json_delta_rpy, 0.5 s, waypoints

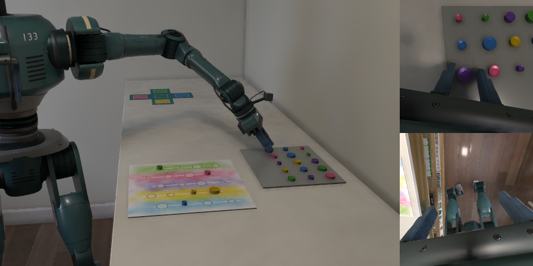R 347 -61 281, 0 0 -100, 0 -100 0, 110. L 282 714 24, 34 47 -81, 81 -59 -1, 39. Base. Camera 1334 -53 510, -85 42 -33, 45 90 0

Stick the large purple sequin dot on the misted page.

{"left": {"position": {"x": -0.1, "y": 0.0, "z": -1.0}, "rotation": {"roll": -0.3, "pitch": 0.2, "yaw": 0.0}, "grip": 0.31}}
